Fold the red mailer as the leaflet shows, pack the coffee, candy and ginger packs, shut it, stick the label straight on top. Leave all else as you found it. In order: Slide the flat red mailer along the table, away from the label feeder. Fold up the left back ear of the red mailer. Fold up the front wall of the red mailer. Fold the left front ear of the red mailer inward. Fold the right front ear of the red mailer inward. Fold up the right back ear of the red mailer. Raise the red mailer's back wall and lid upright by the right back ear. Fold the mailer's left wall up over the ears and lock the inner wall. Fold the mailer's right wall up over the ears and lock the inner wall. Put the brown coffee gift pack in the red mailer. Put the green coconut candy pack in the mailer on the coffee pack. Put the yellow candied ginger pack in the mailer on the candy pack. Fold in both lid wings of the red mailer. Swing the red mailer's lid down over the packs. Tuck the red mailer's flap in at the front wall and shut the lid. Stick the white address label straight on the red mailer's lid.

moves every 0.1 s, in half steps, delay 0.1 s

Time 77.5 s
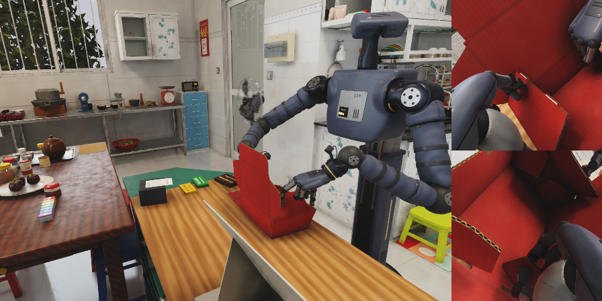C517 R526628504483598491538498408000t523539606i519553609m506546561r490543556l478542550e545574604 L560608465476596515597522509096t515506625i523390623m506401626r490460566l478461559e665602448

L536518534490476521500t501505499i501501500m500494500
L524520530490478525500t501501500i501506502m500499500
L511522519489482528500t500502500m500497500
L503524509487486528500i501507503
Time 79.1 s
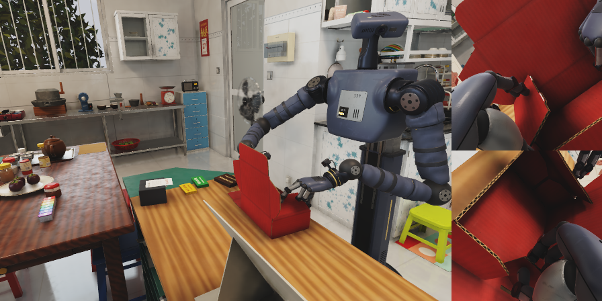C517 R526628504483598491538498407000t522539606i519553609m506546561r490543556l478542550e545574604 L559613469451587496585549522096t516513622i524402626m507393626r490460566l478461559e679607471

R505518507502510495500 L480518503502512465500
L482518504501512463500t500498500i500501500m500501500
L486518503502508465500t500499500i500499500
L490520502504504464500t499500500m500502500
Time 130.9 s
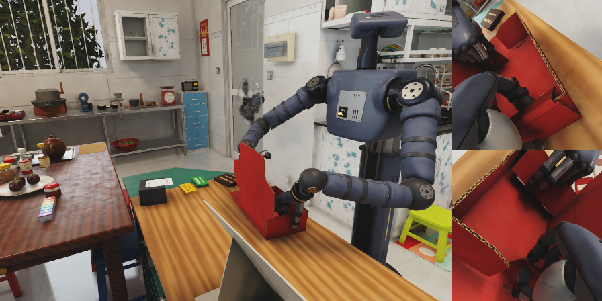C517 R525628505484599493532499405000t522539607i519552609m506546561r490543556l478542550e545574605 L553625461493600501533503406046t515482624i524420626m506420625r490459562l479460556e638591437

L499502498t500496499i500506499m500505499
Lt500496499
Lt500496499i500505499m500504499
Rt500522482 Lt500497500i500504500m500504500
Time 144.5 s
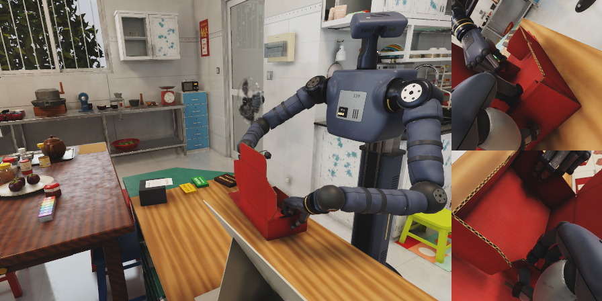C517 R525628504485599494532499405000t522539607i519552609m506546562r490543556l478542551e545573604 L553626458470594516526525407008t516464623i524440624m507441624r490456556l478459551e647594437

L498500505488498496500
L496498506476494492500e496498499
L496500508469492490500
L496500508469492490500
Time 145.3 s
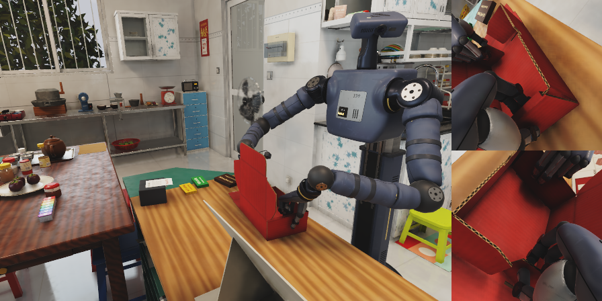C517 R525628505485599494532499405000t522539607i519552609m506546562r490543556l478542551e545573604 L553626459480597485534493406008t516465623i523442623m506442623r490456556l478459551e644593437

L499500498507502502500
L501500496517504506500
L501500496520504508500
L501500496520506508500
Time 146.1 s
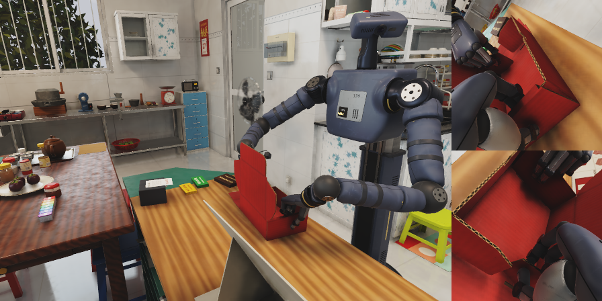C517 R525628505485599494532499405000t522539607i519552609m506546562r490543556l478542551e545573604 L553626458473596505529513405008t516463623i523440624m506441624r490456556l478459551e647594437

hold
R498504507500502500500t499517488i503485489 L497502503497500491500
R496504512501504497500t499506496i501494497 L497504503494498483500
R493504515t500499500i500501500m500500501 L497506503491498482500
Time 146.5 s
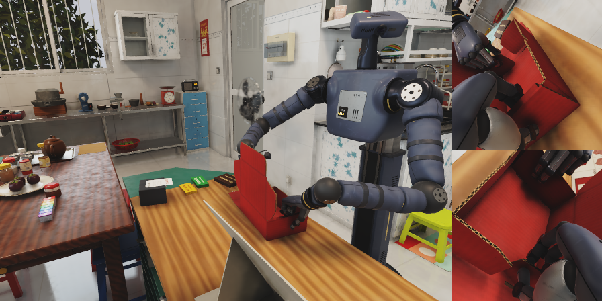C517 R525628505485599494532499405000t522539607i519552609m506546562r490543556l478542551e545573605 L553626458475597506529514405007t515463623i523440624m506441624r490456556l478459551e646593437

R493504515501502497500 L497508503491496480500
R493502511501502497500t501499500i500503501 L497510503490496478500
R496502506i500501500 L499512503492496479500
R495500504501500497500t500496499i499508500m500499501r500499501l500499501 L499512503495498485500
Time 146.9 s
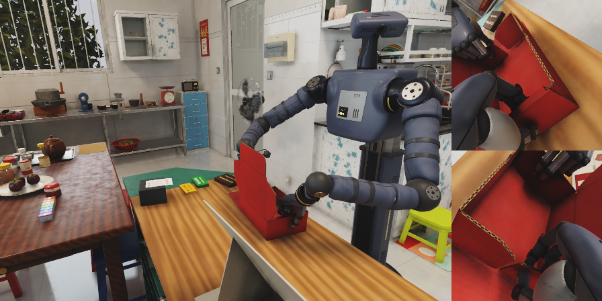C517 R524627508486599495530500405000t522536607i519553610m506547562r490543556l478542551e545573606 L553626458487599500533504406007t515463623i523440624m506441623r490456555l478459551e641591436

R497498503501498496500t498496499i499505499m500498504r500499502 L500512500
R497498503501498496500t497489500i499510498m500497509r500498506l501498505
R501498504502500495500t497495500i500504499m500498507r500499504l501499504
R511500507506500487500t497495500i499506499m500499511l501498504
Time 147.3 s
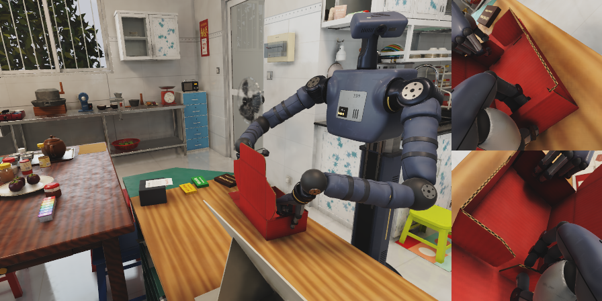C517 R524627509489599496531499405006t520531607i518560609m506544565r490542558l478541552e545572607 L553626459492600498533500406008t515464623i523441624m506441623r490456555l478459551e638591436

R523504511508500480500t498500500i499504500m500501509r500498504l500499505
R528508511509500473500t499500500m499502510
R525510510511500471500m499501508
R517508505508500476500m500499500r500500502
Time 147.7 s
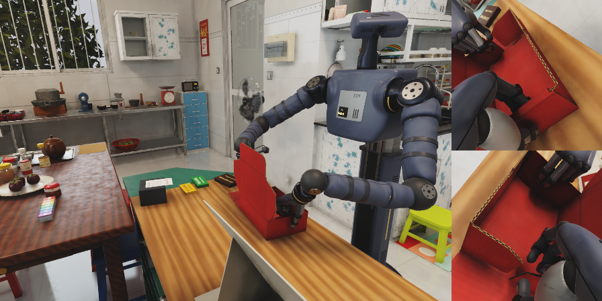C517 R529627511501600501531500405013t518527607i517566608m506544576r490540564l478539558e545572606 L553626459492600498533500406008t515464623i523441624m506441623r490456555l478459551e638591436

R512514504508500480500t500501500i500499500m500499498
R508516504m500500496r500500503
R505512502i500499499m500500497r500501502
R505510502r500501501
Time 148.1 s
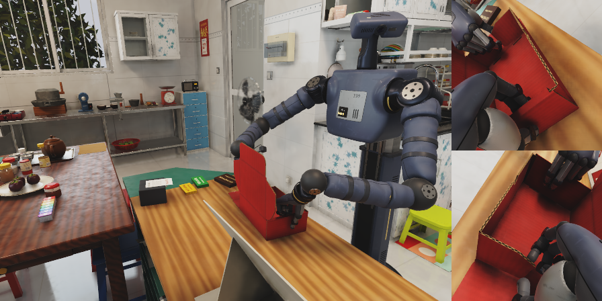C517 R532629512515599506531501405012t518528607i517566608m506543576r490540566l478539559e545573603 L553626459492600498533500406008t515464623i523441624m506441623r490456555l478459551e638591436

R505508502i500499500
Li499512495m499511496
hold
hold
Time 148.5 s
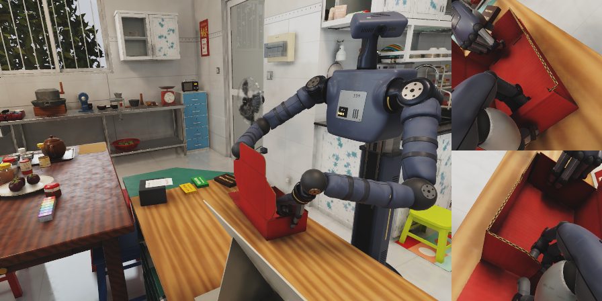C517 R533630513515599506531501405011t518529607i517565608m506543574r490540567l478539559e545574604 L553626459492600498533500406007t515464623i523441624m506441623r490456555l478459551e638591436

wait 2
R500500500
R503498501
hold
Rm500501500
hold
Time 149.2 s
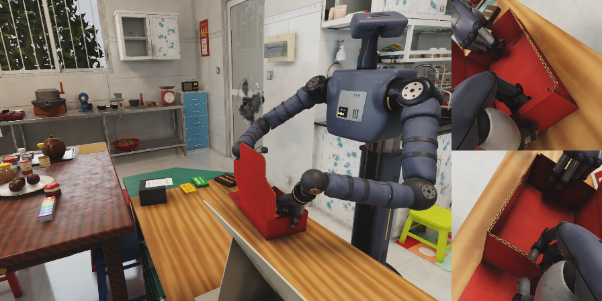C517 R534630513515599506531501405011t518529607i517565608m506543574r490540567l478539559e545574605 L553626459492600498533500406007t515464623i524441624m505441623r490456555l478459551e639591436

R497502499
Rt500501499i500498499
R497500499t500506498i501494498m500500498r500500498l501500499
Rt500505500i501495500m500499500r500500499l501500500
R498498501
Ri500496501r500500501l500500501
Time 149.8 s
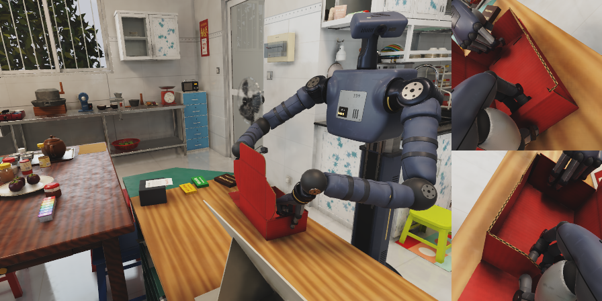C517 R534630513515599506531501405004t518533606i518561607m506543573r490540565l479539559e545574604 L553626459492600498533500406007t515464623i524441624m505441623r490456555l478459551e639591436

R496500499t500501500i500497500m500500501
R496500499t500502500i500495500
Rt500503500i501495500
R498500501t500503500i501495500
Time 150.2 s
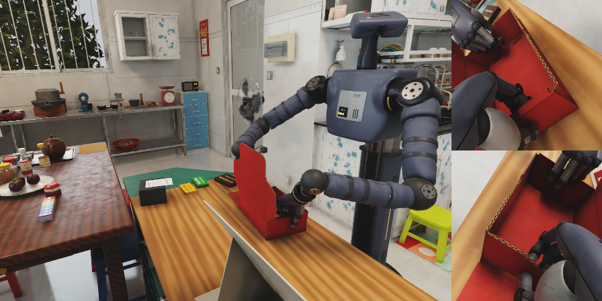C517 R533629513515599506531501405000t518535607i518557608m506543574r490540566l479539560e545574605 L553626459492600498533500406007t515464623i524441624m505441623r490456555l478459551e639591436

R498500501t500503500i501495500
Rt500503500
Rt500501498i500497498 Lm500510497
Rt501510493i502490492m500500498r500500497l500500498
Rt503517488i504484487m500500497l501500497
Rt503519487i504482486m500500497r500500497
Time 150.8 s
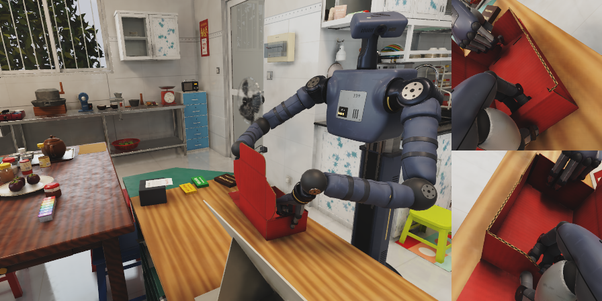C517 R533629513515599506531501405000t517537606i519552608m506543574r490540566l479539559e545573605 L553626459492600498533500406008t515464623i524441624m505441623r490456555l478459551e639591436

Rt503520487i505481486m500500497r500500497l501501497 Lt502468483i498511496
Rm500500497r500500497 L503512501503500497500t501484493i499505498m500505498
Rm500500497r500500497l500500498 L501514502506500498500t500501500i500499500m500501500r500500501
Ri505481485m500500497r500500497l500500498 L501516502508500499500t500501500i500498500m500498500r500500501
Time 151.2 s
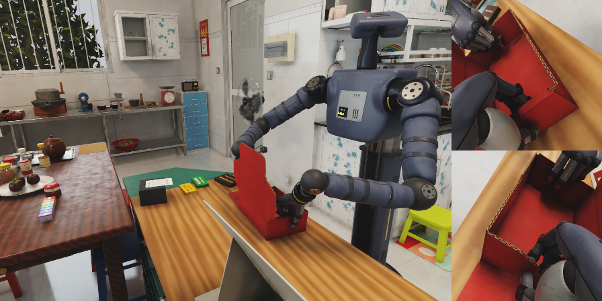C517 R533629513515599506531501405000t518538606i519551608m506543570r490540562l479540556e545573605 L553626459491600498533501406008t515464623i524441624m505441624r490456555l478459551e639591436

L501516504508500499500t500499500i500499500m500499500r500500501
Rt503521486m500500497r500501497l500501498 L501516504510500498500t500499499i500499500m500498500
L501518504510502498500i500499500
R499502498499500503500m500500497l500501498 Li500498500m500498500r500500501
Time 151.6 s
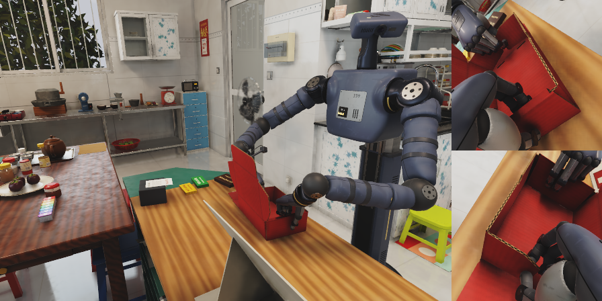C517 R533629513515599505531501405000t518538606i519551608m507543567r490540559l479540553e545573605 L553626460489599504533508406015t515470624i524439624m505439624r490456555l478459551e639591437

R497504499498500507500m500501498r499501498 L503518501503500497500t500495499r500500501
R497506499497500510500 Lt500498500i500498501m501499501r500503511l501502508
R496508499497500510500 Lt501492499i499502500m501502500r500503510l501502507
R497508499497500510500m500501499r500502499l500501499 Lt502485496i499505499m500505498r500502507l501501503
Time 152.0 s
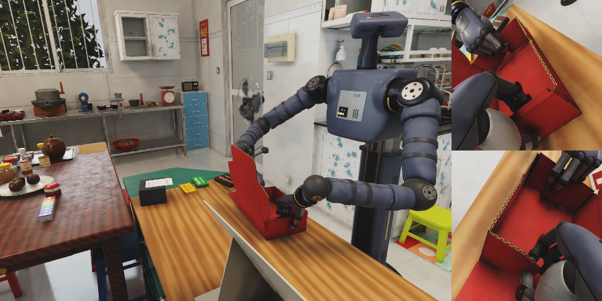C517 R533630513511599504531500405000t518538606i519551608m507544564r490542556l478541551e546574606 L553626460488599507532511406020t515471624i524436624m506437624r490457555l478459552e639592437

R496510499497500510500 Lt502482495i499507498m500507497r500499501l501499498
R496510499498500507500 Lt501486496i499504499m500504499r500499499
R497508499499500504500 Lt501488497r500499499l501499498
Lt501491498i500499501m500500501r500500499l500499498
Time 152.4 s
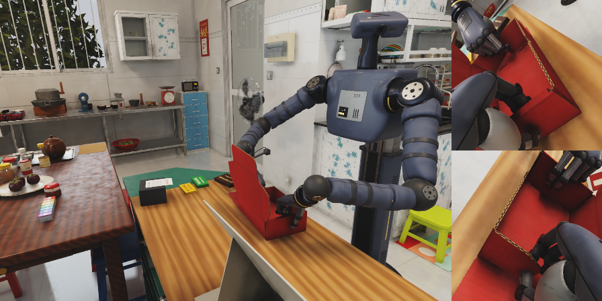C517 R532630513505600501531500405000t518538606i519551608m506545563r490543556l478542551e546574607 L553626460488599507532511406013t515469624i523440624m506441623r490457557l479460555e640592437

Lt501493499i501498501m500499501
Lt501495499i501497501m500498501r500501501l500500498
Lt500496499r500502502l500500499
Lt500497499i500498500m500498500r500502504l501501501
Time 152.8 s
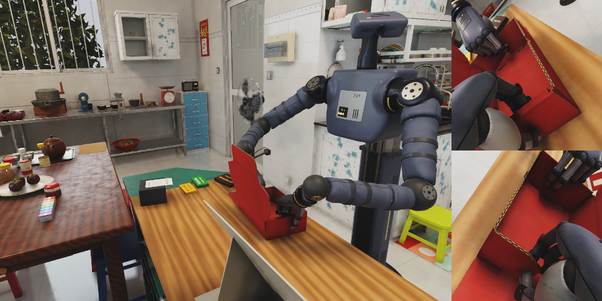C517 R532630513504600501531500405000t519538606i519551608m506545563r490543556l478542551e546574607 L552627460489599507532510406017t515471624i523438625m506440624r490456555l478459553e639592437

Lt500498499r500502505l501501502
Li500499500m500499500r500502506l501501503
Lt501497499
Lt501492499i500502500m500503500
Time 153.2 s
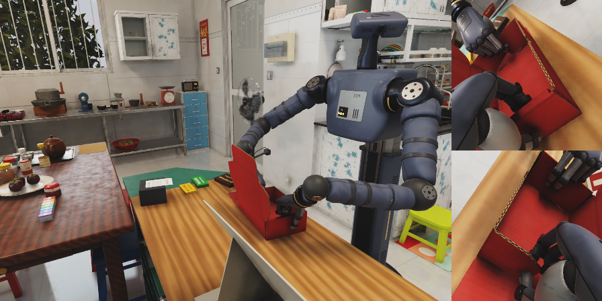C517 R532630513504600501531500405000t519538606i519551608m506545563r490543556l478542551e546574607 L552626460488599507532511406020t515472624i523436625m506437624r490458557l479460554e639592437

Lt501489498i500503499m500504499r500500502l500499498
L504518499497500497500t501486497i499505499m499506498r500499501
L503514501486498503500t501488497r500499500
L504510505477496506500t501490498i500501500m500502499r500500499l500499498
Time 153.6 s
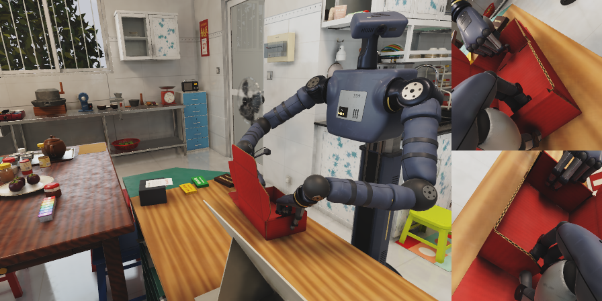C517 R532630512504600501531500405000t519538606i519551608m506545563r490543556l478542551e546574607 L553626460488599506532510406016t515470624i523439624m506440624r490457557l478460554e640592437

L502504506472496510500t500493498r500500499l500499498
L502500506474496511500t501489497i500502499m500502499
L501498504484498508500t502482494i499506498m500506497
Lt503476491i499509497m499509496r500500501
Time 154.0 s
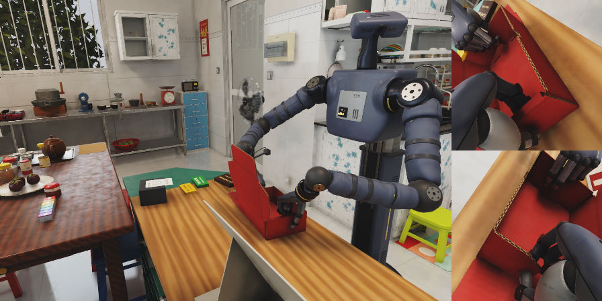C517 R532630512504600502531500405000t519537606i519551608m506545563r490543556l478542551e546574607 L553627460481597488534495406013t515468624i523440624m506441624r490457556l478458552e644593436

Lt504468484i498513495m499513493
L498500501499500498500t504470485i498512495m499513493
L500500500t504469484i498512495m500513493r499500500
Lm500513494
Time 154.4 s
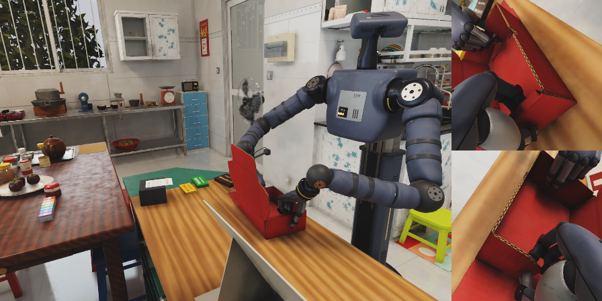C517 R532630512504600502531500405000t518537606i519551608m506545563r490543556l478542551e546574607 L553627460480597485535492406004t515463623i523444623m505444622r490457556l478458552e644593436

L500500500500498500500t504469484i498512495
Ll501500499
L499500498
L499500498499500498500
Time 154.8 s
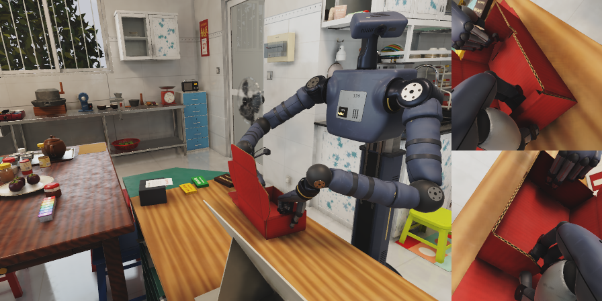C517 R532630512504600502531500405000t518537606i519551608m506545563r490543556l478542551e546574607 L553627460480597484535492407003t516463623i522444623m507445622r489457556l478458551e644593436

hold
L499500498503500501500
L499500498510502503500
L501500496515504505500
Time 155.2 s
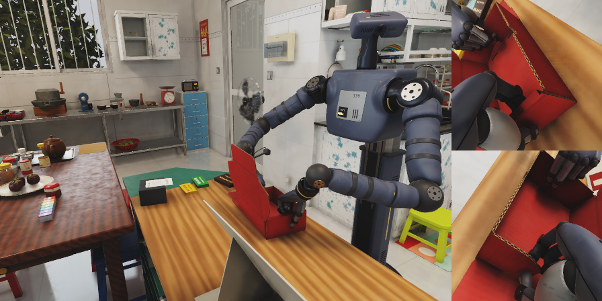C517 R532630512504600501531500405000t518537606i519551608m506545563r490543556l478542551e546574607 L553627459480597485535492406003t516463623i522444623m507444622r489457556l478458551e644592436

L501500496517504506500
L502500495520504508500m498514492r501500499
L501498496522504507500
L501498496519502506500
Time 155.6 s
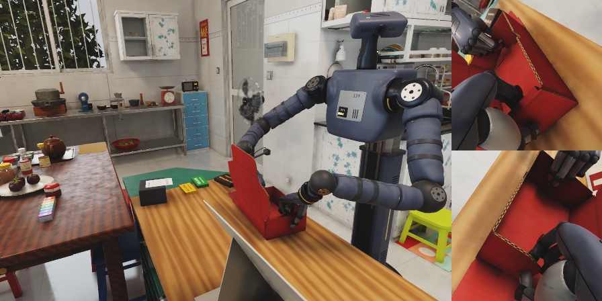C517 R532630512504600502531500405000t518537606i519551608m506546563r490543556l478542551e546574607 L553627459475597496531505405003t516463623i522444623m506445623r489456556l478458551e646593436

Rt501520486i505481483
R501506502 Lt502467484i499511496
hold
hold
hold
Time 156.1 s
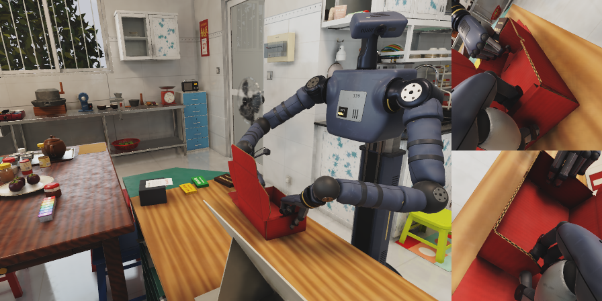C517 R532630512504600501531500405000t518537606i519551608m506545562r490543556l478542551e546574607 L553626459473596504530512405003t516464623i522445624m504445623r490455556l478458551e647593436

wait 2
L503498501
L505496502
hold
L501498502t501467483
hold
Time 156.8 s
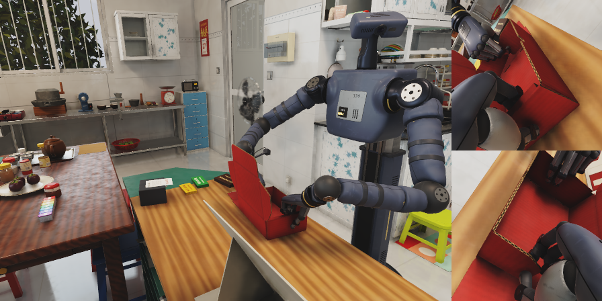C517 R532630512504600501531500405000t518537606i519551608m506545562r490543556l478542551e546574607 L554626459473596504530512405003t516464623i522445624m504445623r490456556l478458551e648593436

hold
L499500503498500494500
L497502503494498489500
L497502503493496488500
L497504503493496486500
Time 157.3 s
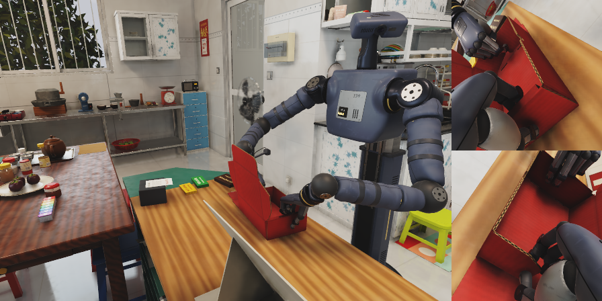C517 R532630512504600501531500405000t518537606i519551608m506545562r490543556l478542551e546574607 L554626459478597500531508405003t515463623i522445624m504445623r490456555l478458550e646593436

L499504503493498488500
L499504503494498489500
L499506503496498489500
L499508503496498489500
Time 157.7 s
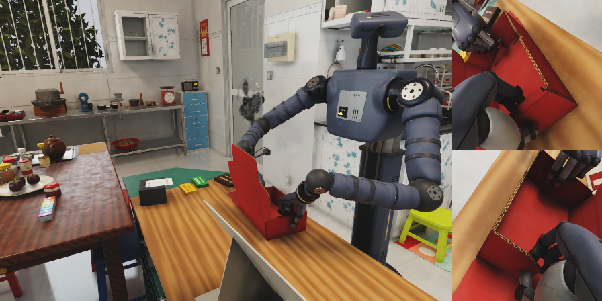C517 R532630512504600502531500405000t518537606i519551608m506546562r490543556l478542551e546574607 L553627459485599495533500406003t515463623i522445624m504445622r490456554l478458550e643592435

L499508503496498489500
L499510503496500489500
L500510500497500492500
hold
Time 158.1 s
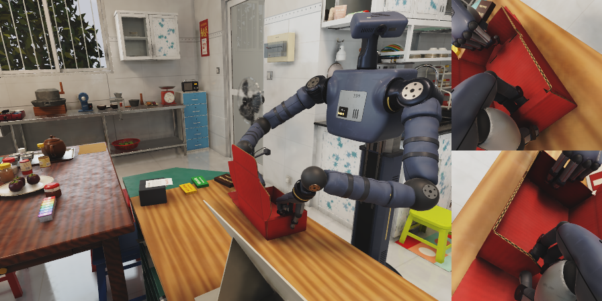C517 R532630512504600501531500405000t518537606i519551608m506545562r490543556l478542551e546574607 L553627459491599491533495406003t515464623i522445624m504446622r490456554l478458550e640591435

Lt501467483i499510495
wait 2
L501512502t499473488i499506498m501509496
L501514502t498478490i499504498m501507497
L503516503502498495500t498481492i499502499m501505498
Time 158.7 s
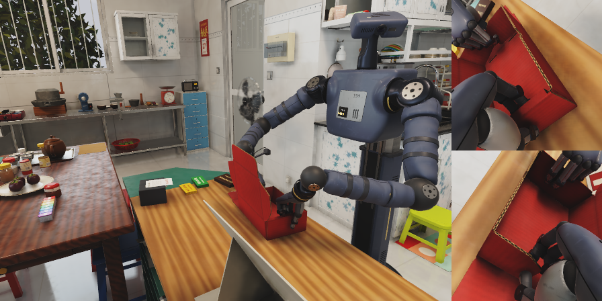C517 R532630513504600501531500405000t518537606i519551608m506545562r490543556l478542551e546574607 L553627459491599491534495406003t514464623i523445623m505446622r490456554l478458550e639591435

L503518503t497483494i500501500m500504499
L503520503t497485494m500503499
L503522503502500495500t498486495i501500500
Lt503486495i499502499m500502500
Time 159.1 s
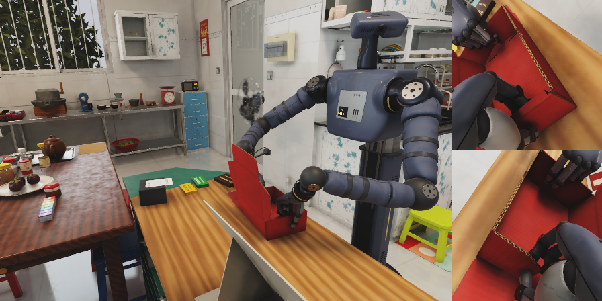C517 R532630513504600501531500405000t518537606i519551608m506545562r490543556l478542551e546574607 L553627460492599491535495406005t513465623i523444624m506445622r490456554l478458550e639591435

Lm500501500
Lt503486496i499501500
Lt502487496
hold
hold
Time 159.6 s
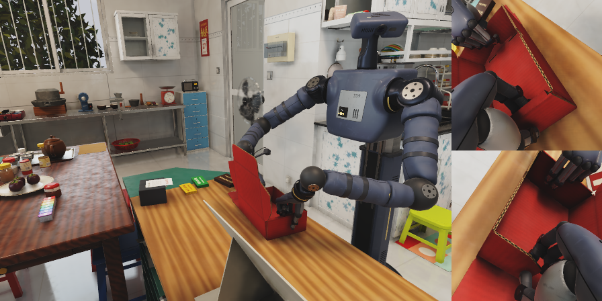C517 R532630513504600501531500405000t518537606i519551608m506545562r490543556l478542551e546574607 L553627460492599491534495406006t514466624i522445624m506445623r490457554l478458550e639591435

L497502499500500500500
hold
Lt502487496i500503499m500503499
Lm500504499
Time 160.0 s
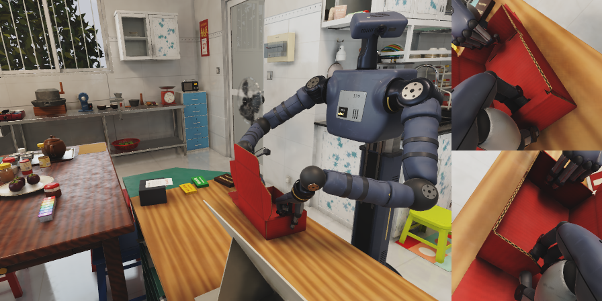C517 R532630513504600502531500405000t518537606i519551608m506546562r490543556l478542551e546574607 L553627459491599491534494406005t514465624i523444624m506444623r490456555l478458551e639591435

Rt500520487 L500500500500500500500
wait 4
Rt499511494i502489492 Lt501494498i500502499m500502499
R499504503t500499500i500499500 Lt500501500i500501500m500501500
R499502503501498502500t500498500i500501500 Li500499500m500499500
R499502503t500499500 L500502500
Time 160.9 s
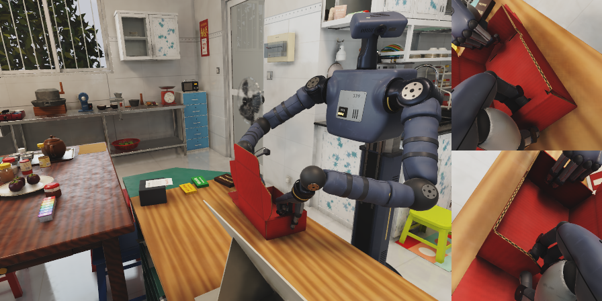C517 R532631513504600502531500405000t518537606i519551608m506545563r490543556l478542551e546574607 L553627460491599491534494406007t514466624i523444624m506444624r490456555l478458551e639591435

R501500502t500499500i500502500 L503506503501500497500t500501500i500498500m500498500
Ri500501500 L506510504502500495500t500499500i500499500m500499500
R500498500t499491499i498512500m500500502r500498502l500499502 L504506505t500502500i500497500m500497500
Rt500496500i499507500m500501504r500498504l500498504 L503500503t501503499i500497500m500496500
